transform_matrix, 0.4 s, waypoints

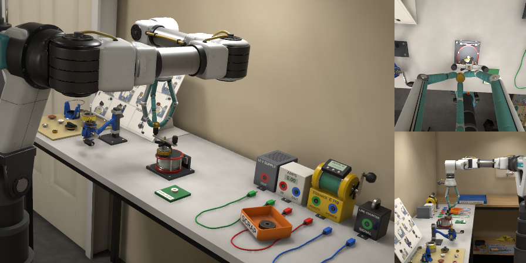R 570 -39 169, 0 0 -100, -65 -76 0, 20, tips 0 -15 199, 14 8 199, -14 8 199. Base. Camera -752 -937 715, 82 46 -33, 52 -85 9
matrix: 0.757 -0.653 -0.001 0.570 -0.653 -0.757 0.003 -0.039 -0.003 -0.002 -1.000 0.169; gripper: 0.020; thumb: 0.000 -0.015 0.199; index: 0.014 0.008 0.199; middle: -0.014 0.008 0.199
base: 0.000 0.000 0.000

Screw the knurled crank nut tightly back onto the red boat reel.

matrix: 0.828 -0.561 -0.004 0.582 -0.561 -0.828 -0.004 -0.071 -0.001 0.006 -1.000 0.143; gripper: 0.005; thumb: 0.000 -0.007 0.197; index: 0.004 0.002 0.195; middle: -0.004 0.002 0.195
base: 0.000 -0.001 0.000
